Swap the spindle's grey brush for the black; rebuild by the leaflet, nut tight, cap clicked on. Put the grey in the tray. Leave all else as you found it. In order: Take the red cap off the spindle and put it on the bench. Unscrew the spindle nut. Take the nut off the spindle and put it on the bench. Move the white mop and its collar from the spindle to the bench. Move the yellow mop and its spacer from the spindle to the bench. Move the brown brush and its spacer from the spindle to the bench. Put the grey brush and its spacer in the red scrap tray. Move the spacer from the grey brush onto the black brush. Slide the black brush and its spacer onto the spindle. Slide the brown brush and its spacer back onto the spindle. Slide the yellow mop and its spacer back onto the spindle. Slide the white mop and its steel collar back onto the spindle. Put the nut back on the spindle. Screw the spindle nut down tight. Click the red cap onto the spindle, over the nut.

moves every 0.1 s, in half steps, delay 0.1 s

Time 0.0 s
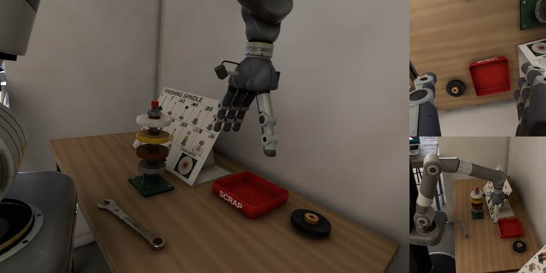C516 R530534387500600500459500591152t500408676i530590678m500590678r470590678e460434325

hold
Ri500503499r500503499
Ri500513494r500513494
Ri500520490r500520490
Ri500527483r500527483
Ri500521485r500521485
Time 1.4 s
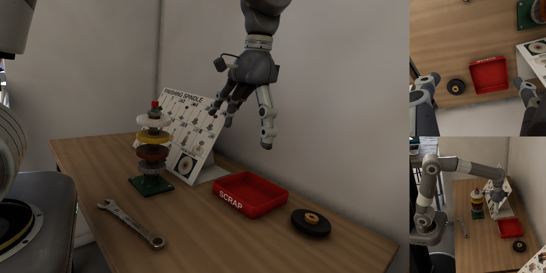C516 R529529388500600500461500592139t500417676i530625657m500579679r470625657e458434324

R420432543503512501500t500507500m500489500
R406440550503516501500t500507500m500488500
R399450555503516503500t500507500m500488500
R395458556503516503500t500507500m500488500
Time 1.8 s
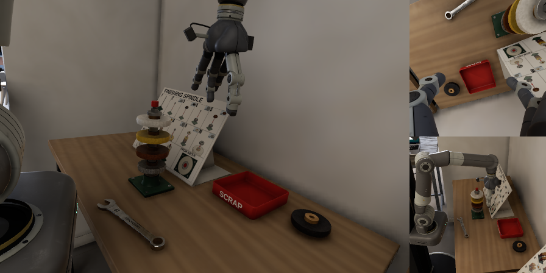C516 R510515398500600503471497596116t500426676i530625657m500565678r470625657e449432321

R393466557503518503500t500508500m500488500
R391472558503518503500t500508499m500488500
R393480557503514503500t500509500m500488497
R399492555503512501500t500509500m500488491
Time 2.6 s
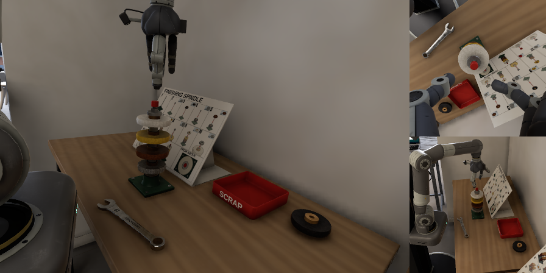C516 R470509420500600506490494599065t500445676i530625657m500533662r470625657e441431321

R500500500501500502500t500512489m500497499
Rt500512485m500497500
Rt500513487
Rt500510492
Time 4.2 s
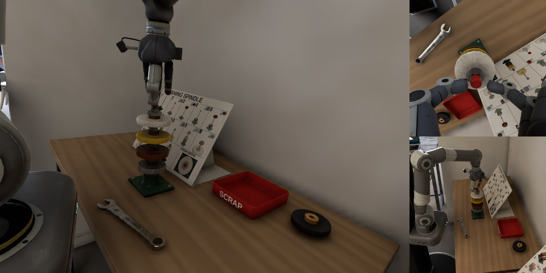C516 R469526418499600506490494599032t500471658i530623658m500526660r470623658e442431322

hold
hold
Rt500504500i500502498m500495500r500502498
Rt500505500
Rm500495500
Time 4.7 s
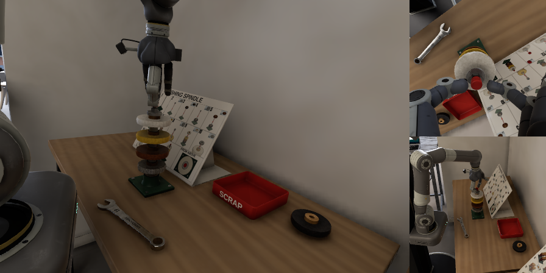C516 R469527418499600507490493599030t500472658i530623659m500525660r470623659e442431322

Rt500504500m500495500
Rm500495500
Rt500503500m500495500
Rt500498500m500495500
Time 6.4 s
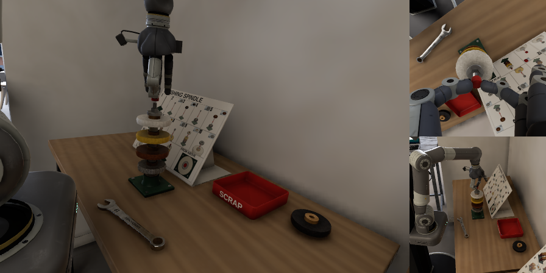C516 R469521418499600507490493599013t500479658i530606671m500515661r470603673e441431321

R468504551500488500500
R453528575498480501500
R444548589500472500500r500498501
R439562595500466500500
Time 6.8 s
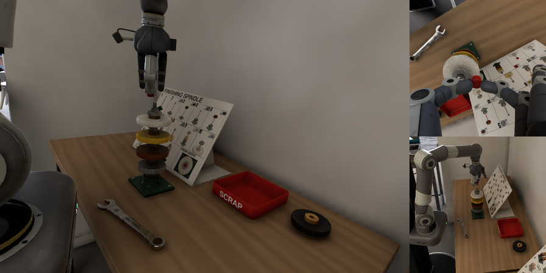C516 R462521429499600506480494598013t500479658i530608671m500515661r470601674e446433329

R437570594502462499500
R441578593503458501500
R444582589503456501500r500498501
R446588584504456500500
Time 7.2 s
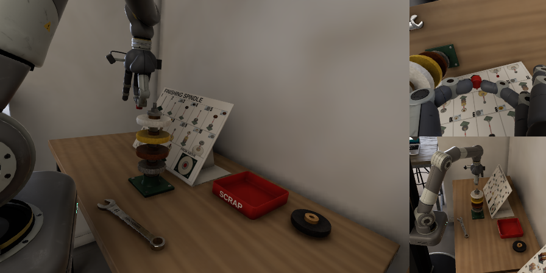C516 R449537450497600505454494588013t500479658i530608670m500515661r470600674e456442351

R447592582504456500500
R453598575503458501500
R459606569503460501500
R465610556504466499500
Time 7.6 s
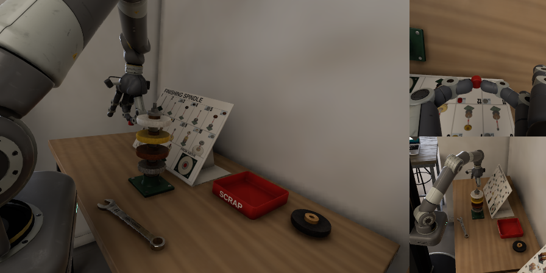C516 R437557468494600503427494568013t500479658i530608670m500515661r470599675e459457373

R473608542504472499500
R484590525504480500500
R495568510504486500500
R499544503
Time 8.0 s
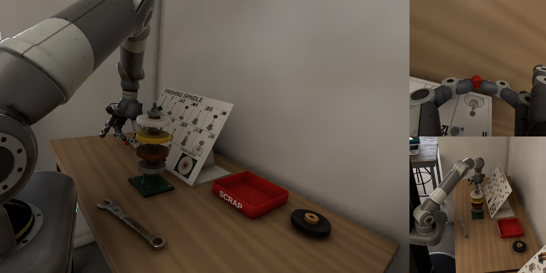C516 R431580477494600502414494551013t500479658i530608670m500515661r470599675e458473387

R500528500
R500514500
hold
hold
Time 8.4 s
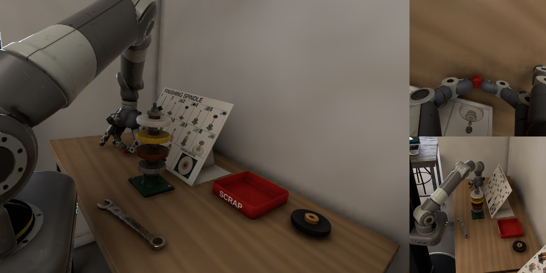C516 R431587478494600503413493548013t500479658i530608670m500515661r470599675e458476389

hold
R502502499t500506497m500490495
R502504499t500501500m500499500
Rt500498500m500501500
R499502498t500497500m500503500
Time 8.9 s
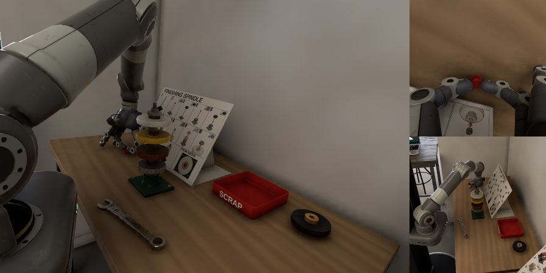C516 R431588478494600504413493548013t500479658i530608670m500515661r470599675e459476389

Rt500495500m500505500
R500496500t500494500i500505496m500509500r500509495
R500474500t500497500i500509494m500507500r500515491
R500450500500504500500i500513490r500519487
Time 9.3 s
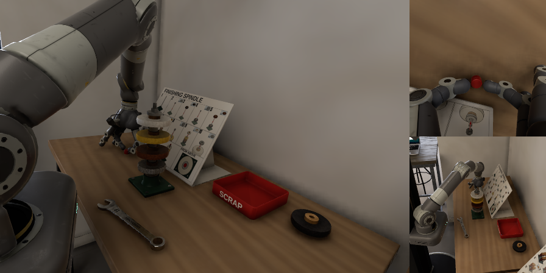C516 R431587478494600503413493548024t500474658i530610669m500521661r470603673e459476389

R504428494500526500500i500511491m500501499r500516488
R508414486500550500500t500501500i500508493r500511491
R514412475500568500500r500507494
R518420468498580501500
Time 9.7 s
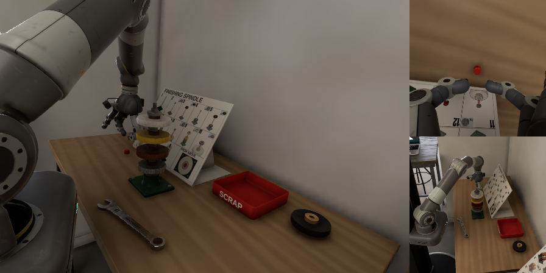C516 R432570476495600506429492570027t500474658i530623659m500524660r470622659e457467383

R521430464498582501500
R523438464498582501500
R524444461498584501500
R526450460498584501500
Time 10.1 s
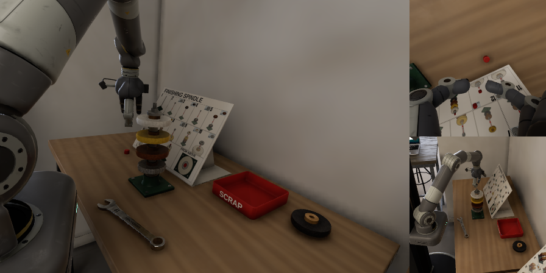C516 R437555468499600507485492599026t500474658i530624657m500524660r470624657e452454372

R524454461497582499500
R524456461497582499500
R524458461500582500500
R525460459500582500500
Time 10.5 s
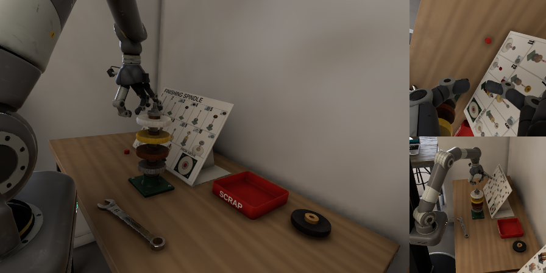C516 R443545459503600506549493587026t500474658i530624657m500524660r470624657e447446362

R527462458497582499500
R526464460498584501500
R525466459500584500500
R528464455497582499500
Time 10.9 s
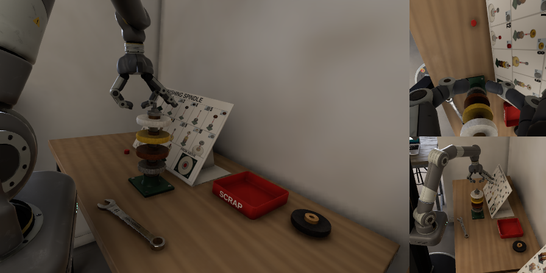C516 R449537450506600503592493539026t500474658i530624657m500524660r470624657e444441353

R528464455497582499500
R530468455498582501500
R533466451498582501500
R536466448499582498500
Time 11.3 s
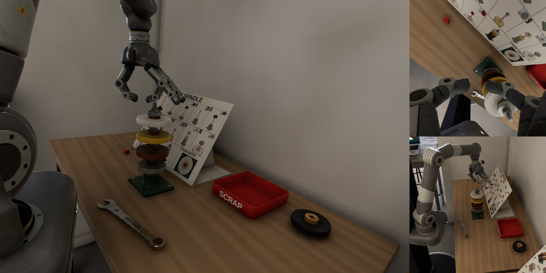C516 R455529439506600499597494476026t500474658i530624657m500524660r470624657e442437345

R537468444499582498500
R539468438498580501500
R543472433498574501500
R544482435498566501500
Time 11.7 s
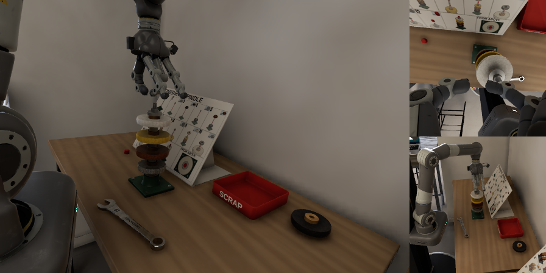C516 R464522426504600496564494423026t500474658i530624657m500524660r470624657e441434336

R531502452497546499500
R516520475497524499500
R507536491
R503540497
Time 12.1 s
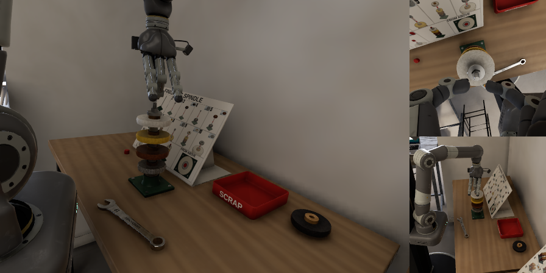C516 R469523417502600494538493408026t500474658i530624657m500524660r470624657e441432329

R500540500500500500500
R498534501
R500520500
hold
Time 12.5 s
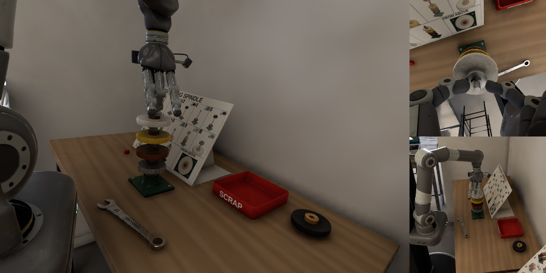C516 R469532417502600493538493408026t500474658i530624657m500524660r470624657e442433331

hold
R500500500500524500500
R499500498500548500500
R499500498500564500500
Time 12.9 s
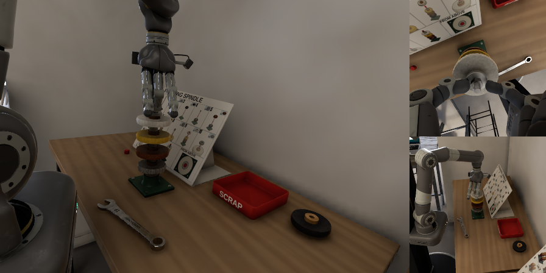C516 R469532417502600494530493405026t500474658i530624657m500524660r470624657e442433331

R500500500500572500500
R500500500500564500500
R500500500500550500500
R500500500500528500500
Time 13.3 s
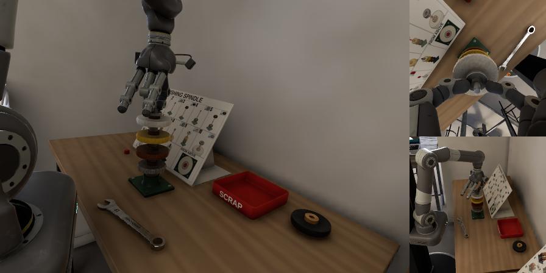C516 R469532417498600494476493403026t500474658i530624657m500524660r470624657e442433332

R500500500
hold
hold
Rt500504500m500495500
hold
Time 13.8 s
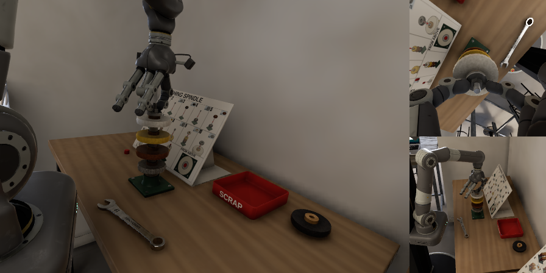C516 R469532417498600494469493405026t500474658i530624657m500524660r470624657e442433332

Rt500504500m500495500
Rt500504500m500495500
Rt500498500m500495500
Rt500498500m500495500
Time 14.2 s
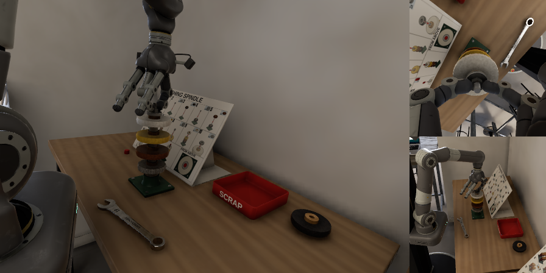C516 R469531417498600494469493405016t500478658i530624657m500517660r470624657e442433332

Rt500504497i500498502m500493496r500498502
Rt500511495i500493506m500486491r500493506
Rt500515492i500493506m500480486
Rt500513493i500492506m500481488r500492506
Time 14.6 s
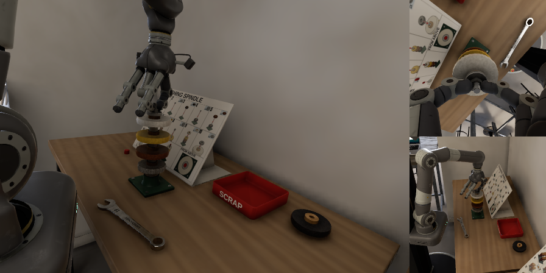C516 R469532417498600494469493405013t500479657i530620661m500515659r470620661e442433331

R500500500500496500500t500515493i500492506m500479488r500492506
R500500500500488500500i500492506r500492506
R500500500498472501500i500492505r500492505
R499500498498452501500i500492505m500478487r500492505
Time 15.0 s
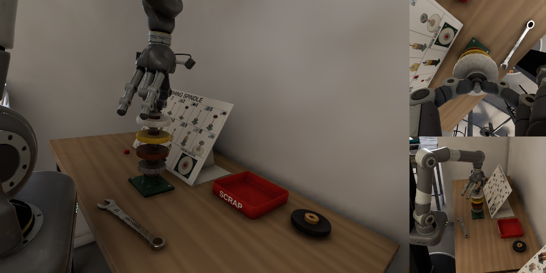C516 R469531417498600494473494404012t500480657i530612667m500515659r470612667e442433331

R501500497500432500500i500492505r500492505
R501500497500412500500i500492505r500492505
R502502499500400500500
R502502499500396500500
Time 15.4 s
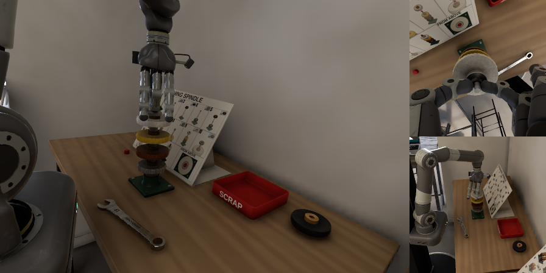C516 R469531417502600493533493406012t500480658i530601674m500515660r470601674e442433331

R502502499500398500500
R502502499500402500500
R502500499500402500500
R502500499500402500500
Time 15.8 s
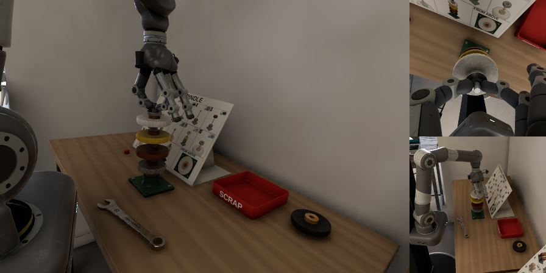C516 R470531417506600497590493457012t500480658i530599675m500515660r470599675e442432329

R500502500502404499500
R500502500502406499500
R502500499500406500500
R502500499500408500500
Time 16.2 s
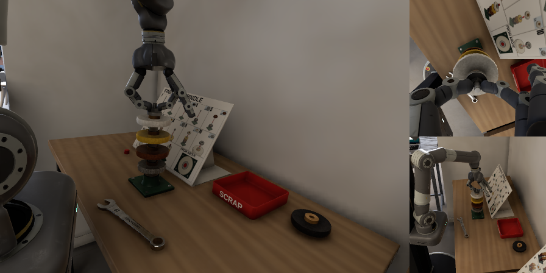C516 R470531418507600502595493529012t500480658i530599675m500515660r470599675e441432326

R502502499500410500500
R502502499500412500500
R500500500500412500500
R500500500500412500500
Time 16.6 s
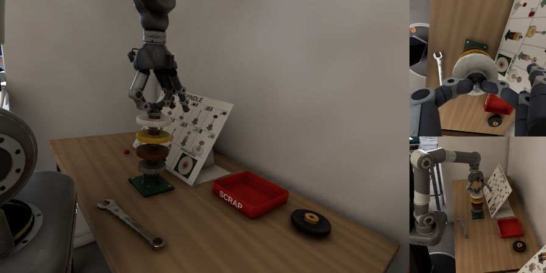C516 R469531418504600506554493584012t500480658i530599675m500515660r470599675e441431324

R500500500500412500500
R500500500500414500500
R500500500500416500500
R500500500500416500500
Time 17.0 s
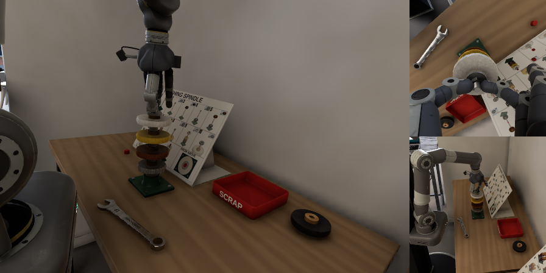C516 R469531418499600507489493599012t500480658i530599675m500515660r470599675e441431324

R500500500500414500500
R500500500500412500500
R500500500500412500500
R500500500500412500500
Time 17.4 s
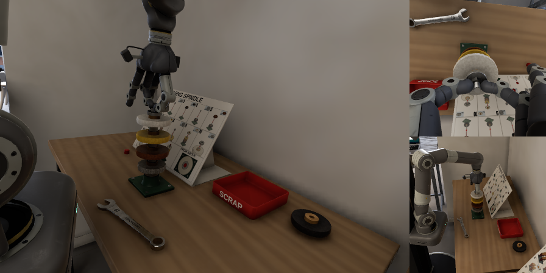C516 R469531418495600505429493570012t500480658i530599675m500515660r470599675e442432325

R500500500500412500500
R500500500500412500500
R499500498500410500500
R499500498500408500500
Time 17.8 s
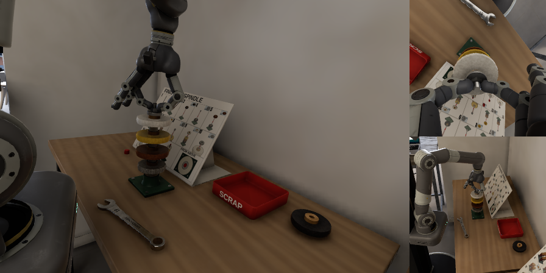C516 R469531418493600501401493509012t500480658i530599675m500515660r470599675e444432327

R502500499500418500500
R500500500500434500500
R500500500500462500500
R500500500500488500500
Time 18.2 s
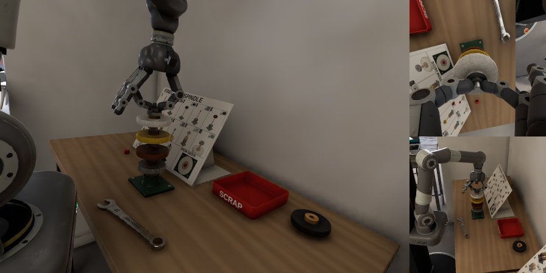C516 R469531417493600497412493454012t500480658i530599675m500515660r470599675e445433329

hold
hold
R500500500500502500500t500509495m500486492
R500500500500506500500t500501499m500497499
Rt500499500m500501500
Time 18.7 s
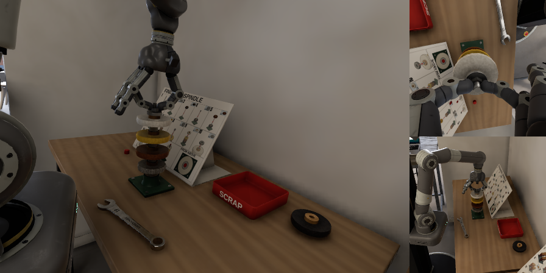C516 R469531417493600497413493452012t500480658i530599675m500515660r470599675e445433329

R500502500500504500500t500497500m500503500
R500502500500520500500t500496500m500504500
R500500500500540500500t500495500i500505497m500506500r500505497
R500500500500564500500i500514491m500506500r500514491
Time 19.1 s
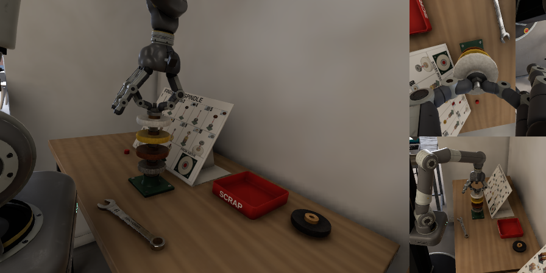C516 R469531417493600497410493457016t500478658i530599675m500517660r470599675e445433329

R500500500500584500500t500499500i500515491m500503500r500519487
R500500500500590500500i500515490r500515489
R500500500500590500500t500501500i500512490r500512491
R500500500500590500500r500508494
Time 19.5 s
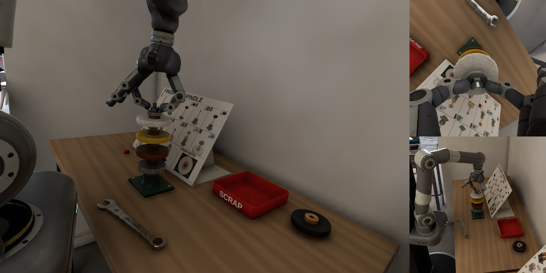C516 R469531418493600501402493518025t500475658i530615665m500522660r470616664e444432327

R500498500500590500500i500505496r500505496
R501498502500588500500
R500500500500586500500
R502500499500586500500i500505496r500502498
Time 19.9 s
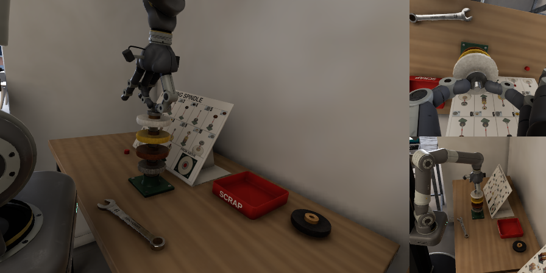C516 R469531418495600505436493577024t500475658i530620661m500522660r470623658e443432325

R502500499500586500500
R500500500500586500500
R500500500500584500500r500503497
R500498500500584500500
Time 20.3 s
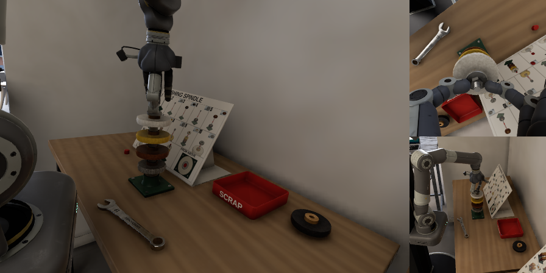C516 R469531418500600507498493600024t500475658i530624657m500522660r470622659e441431324

R502500499500586500500
R502500499500588500500
R500500500500588500500
R500500500500588500500
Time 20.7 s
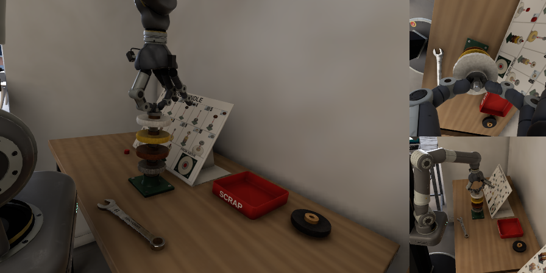C516 R470531418503600506554493584024t500475658i530625657m500522660r470622659e441432324

R499500498500588500500
R501500497500590500500
R501500497500592500500
R500500500499592498500
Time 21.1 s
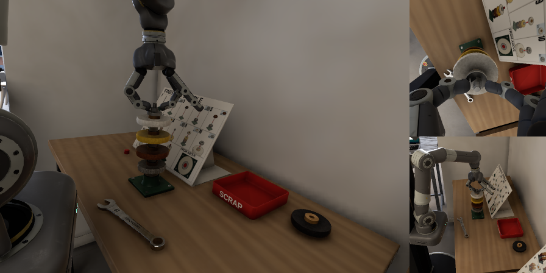C516 R470531418506600501598494521024t500475658i530625657m500522660r470622659e442432326

R500500500499594498500e497502514
R499500498500598500500
R497500499500598500500
R502500499500598500500
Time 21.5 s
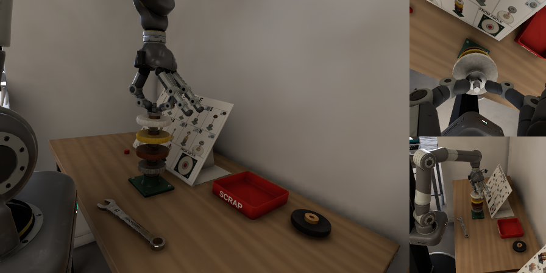C516 R470531417506600496586493450024t500475658i530625657m500522660r470622659e441432329

R500500500500598500500
R497500499500596500500
R497500499500582500500
R500500500500560500500
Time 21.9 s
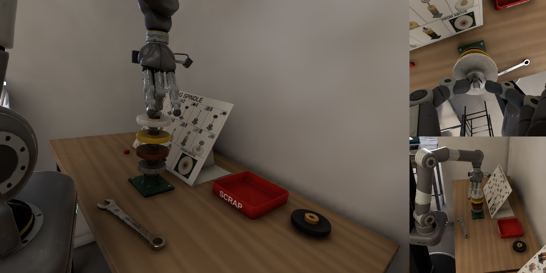C516 R469531417502600493527493404024t500475658i530625657m500522660r470622659e442433331

R500500500500532500500
R500500500500510500500
hold
hold
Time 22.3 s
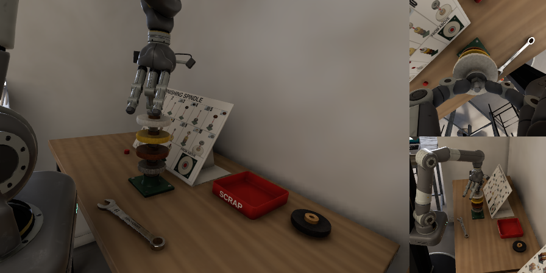C516 R469531417500600493498493400024t500475658i530625657m500522660r470622659e442433331

R500500500500496500500t500505500m500495500r500503497
R499498498500494500500
Rm500495500
R500500500500498500500t500499500m500495500r500503497
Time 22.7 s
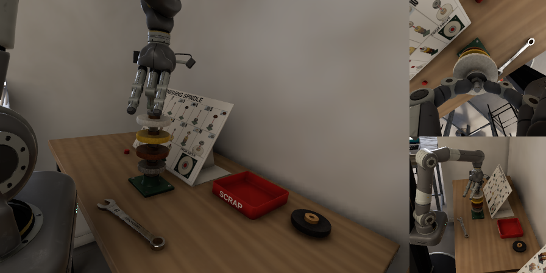C516 R469531417500600493500493400018t500478658i530625657m500519660r470622660e442433331

Rm500495500
Rt500500499m500499500
Rt500503499i500498502m500497498r500502498
R500500500500496500500t500505498i500494505m500494496r500499501
R502500499500480500500t500506497i500493506m500492495r500495504
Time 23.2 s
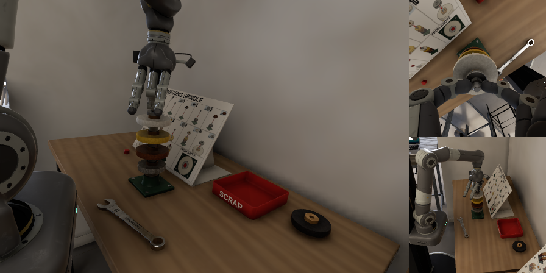C516 R469531417500600493501493400015t500478658i530625657m500516660r470621661e442433331

R502500499500460500500i500492506r500493506
R502500499500432500500t500505498i500492506m500494498r500493505
R502500499500408500500i500492506
R500500500500400500500i500492505m500493498
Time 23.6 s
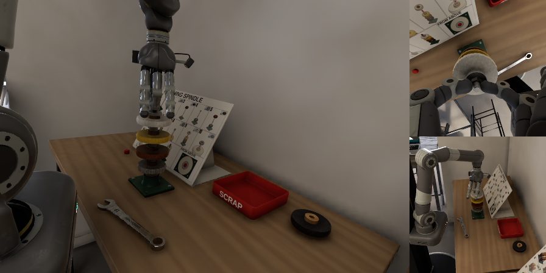C516 R470531417502600493533493406013t500479658i530615665m500515659r470613667e442433331

R500502500500398500500i500492505r500502499
R500502500500400500500
R500502500500402500500i500493504r500503498
R500502500500404500500
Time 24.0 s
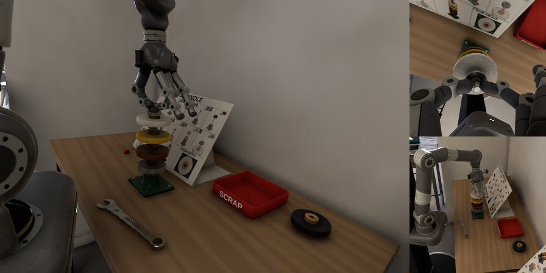C516 R470531417506600497590493456013t500479658i530606671m500515659r470609669e442432328

R500502500500406500500
R500502500500408500500i500497501
R500502500501410502500
R500502500500410500500
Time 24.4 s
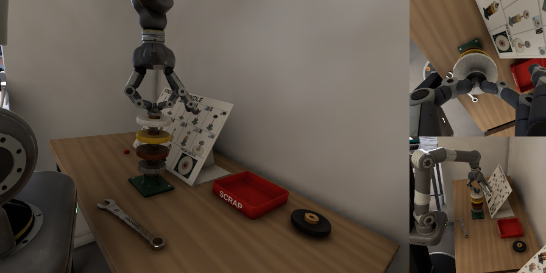C516 R470531418507600502596493528013t500479658i530600674m500515659r470611669e441432325

R500502500500410500500
R500502500500412500500
R500502500500414500500
R500502500498414501500
